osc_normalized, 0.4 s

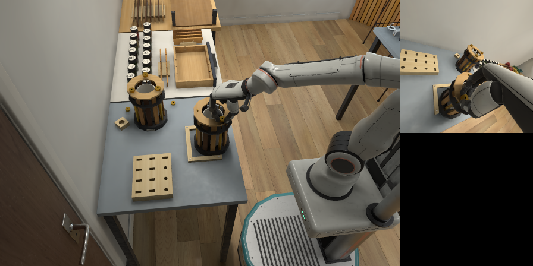R 434 -256 1054, 2 -1 -100, 75 -66 2, 13, tips 19 49 175, 33 80 177, 9 86 178, -14 61 79, -31 59 72. Base. Camera 618 544 1950, -8 -63 -77, -99 12 0

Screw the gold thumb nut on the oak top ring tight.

[0.007, 0.000, 0.003, 0.004, 0.001, -0.440, 1.00, 0.011, 0.004, 0.005, 0.000, 0.000, 0.000, 0.000, 0.000, 0.000, 0.000, 0.000, 0.000, 0.000, 0.000, 0.000, 0.000, 0.000, 0.000]
